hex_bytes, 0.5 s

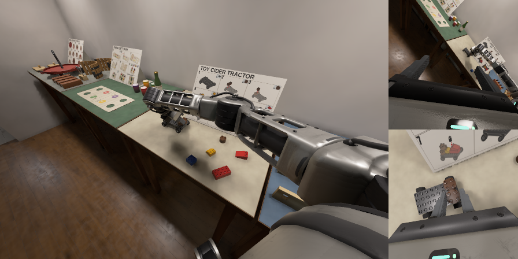R -71 389 527, 38 82 44, 76 0 -65, 30. L -498 81 -4, 17 44 88, 91 -40 2, 110. Base. Head -26 40. Camera 453, 0 65 76, 100 0 0

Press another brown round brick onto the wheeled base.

7888088B37EF7EB7F5FFE800800800800800800000800800800800800
